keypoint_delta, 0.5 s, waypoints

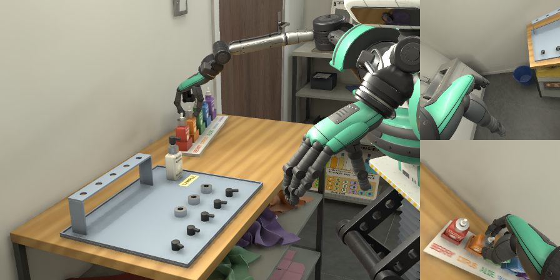R -81 533 1710, 0 100 0, -96 0 29, 27, tips 15 25 125, 23 68 126, 6 68 126, -10 40 66, -22 39 60. L 165 362 766, 0 100 0, 99 0 15, 96, tips 15 12 123, 21 -106 124, 4 -106 125, -13 -107 122, -28 -104 102. Base. Camera 636, -1 34 94, 100 3 0

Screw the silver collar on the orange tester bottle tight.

R499501499483499506521500495t502524493i499487496m499488496r500500497l501500497 L500500500 B500500500
